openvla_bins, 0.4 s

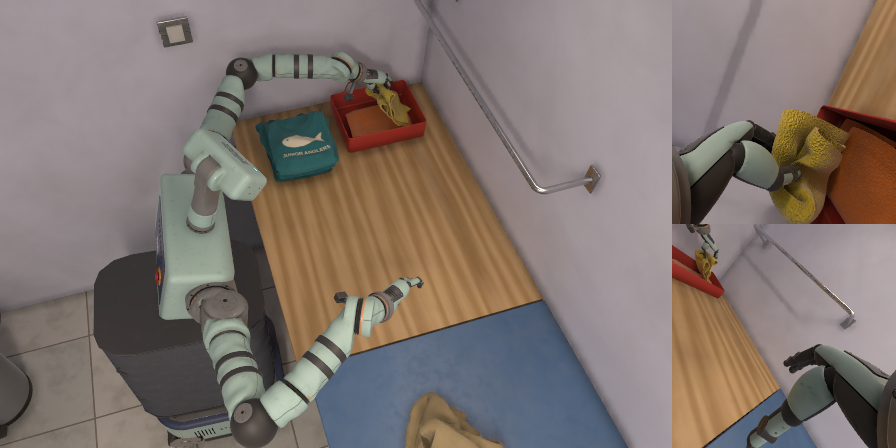R 151 171 1373, 26 35 90, 70 -71 8, 81, tips 12 -10 103, 18 89 104, 3 89 106. L 143 -429 1903, 20 25 95, -96 24 14, 9, tips 16 -30 104, 18 -51 104, 3 -52 104. Base. Camera 2265, 0 -57 -82

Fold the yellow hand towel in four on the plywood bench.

128 128 128 128 128 128 255 128 128 128 128 128 128 128 128 128 136 114 109 112 140 122 0 128 128 128 128 128 128 128 128 128 128 128 128
